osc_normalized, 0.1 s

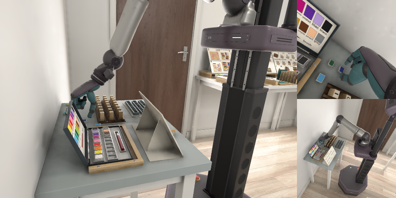R 622 -179 32, 0 0 -100, 97 -23 0, 16, tips 15 25 124, 15 68 126, 7 43 74, -10 40 66, -21 39 59. Base. Camera 774 505 300, -52 -81 -28, -85 53 5

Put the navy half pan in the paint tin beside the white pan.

[0.000, 0.003, -0.028, 0.000, 0.001, 0.007, 0.68, 0.000, 0.000, 0.000, 0.000, 0.000, 0.000, 0.000, 0.000, 0.000, 0.000, 0.000, 0.000, 0.000, 0.000, 0.000, 0.000, 0.000, 0.000]
